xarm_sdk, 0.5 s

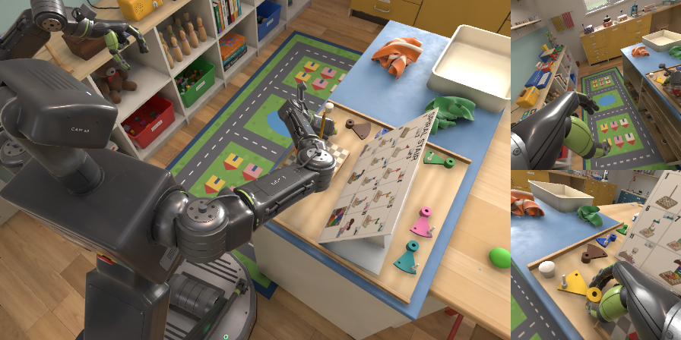R 655 -296 788, 39 7 -92, 17 -98 0, 22, tips 15 28 124, 24 64 125, 7 66 125, -10 40 63, -21 40 57. L 425 217 1147, 0 -34 -94, -100 0 -1, 63, tips 15 -8 125, 24 -86 126, 6 -86 125, -10 -40 66, -21 -39 59. Base. Camera -116 -433 1713, 47 27 -84, 40 -91 -6
right.set_servo_cartesian([655.3, -296.3, 787.9, -179.9, -23.1, 10.0])
right.set_gripper_position(198)
right.move_thumb(15.4, 27.6, 124.0)
right.move_index(24.1, 64.0, 125.3)
right.move_middle(6.6, 65.9, 124.7)
right.move_ring(-9.9, 40.0, 62.9)
right.move_little(-20.9, 39.5, 56.9)
left.set_servo_cartesian([424.5, 217.2, 1146.8, -179.7, -19.8, -90.4])
left.set_gripper_position(554)
left.move_thumb(15.0, -8.1, 124.5)
left.move_index(23.7, -85.7, 125.5)
left.move_middle(6.3, -85.7, 125.3)
left.move_ring(-9.7, -40.5, 66.4)
left.move_little(-21.4, -38.8, 59.2)
base.move(0.0, 0.0, 0.0)

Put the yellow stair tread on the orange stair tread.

right.set_servo_cartesian([655.9, -296.3, 855.6, -179.9, -23.1, 10.0])
right.set_gripper_position(67)
right.move_thumb(16.2, 39.5, 120.7)
right.move_index(23.0, 57.5, 123.5)
right.move_middle(6.5, 60.5, 122.9)
right.move_ring(-9.9, 40.9, 58.1)
right.move_little(-20.2, 40.6, 53.5)
left.set_servo_cartesian([424.6, 217.0, 1146.8, -179.7, -19.8, -90.4])
left.set_gripper_position(558)
left.move_thumb(15.3, -7.5, 124.5)
left.move_index(23.6, -85.9, 125.5)
left.move_middle(6.3, -85.8, 125.3)
left.move_ring(-9.7, -40.5, 66.7)
left.move_little(-21.2, -38.8, 59.1)
base.move(0.0, -0.1, 0.0)
